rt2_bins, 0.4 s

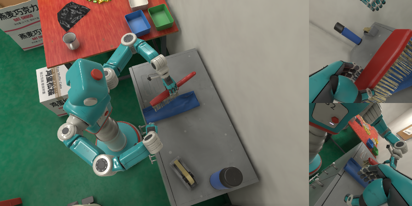R 346 21 941, 0 1 -100, -57 82 1, 40, tips 10 6 82, 14 56 83, 3 56 83, -8 56 80, -18 55 73. L 327 257 915, 12 -6 -99, -87 47 -14, 30, tips 10 -10 82, 16 -50 83, 3 -50 83, -8 -50 81, -18 -50 72. Camera 523 -181 1908, -22 33 -92, 89 46 -5

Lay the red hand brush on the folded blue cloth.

0 128 128 128 128 128 128 91 128 128 128 128 128 128 128 128 128 128 128 128 128 128 128 136 93 114 128 129 86 194 128 128 128 128 128 128 128 128 128 128 128 128 128 128 128
